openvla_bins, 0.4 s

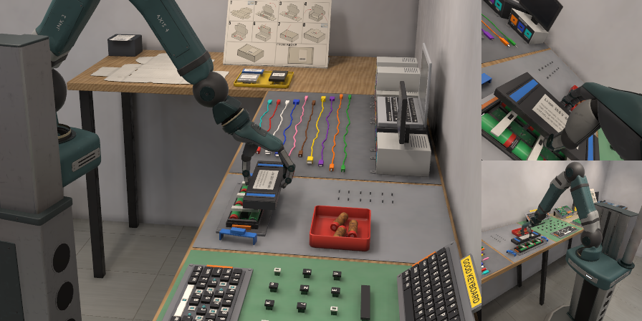R 56 42 1643, 3 94 34, 99 3 -15, 63, tips 15 8 125, 21 85 125, 4 86 125. Base. Camera 681, 0 -94 -35

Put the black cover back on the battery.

105 139 135 127 128 129 127 128 128 128 128 128 128 128 128 128 128 128 128
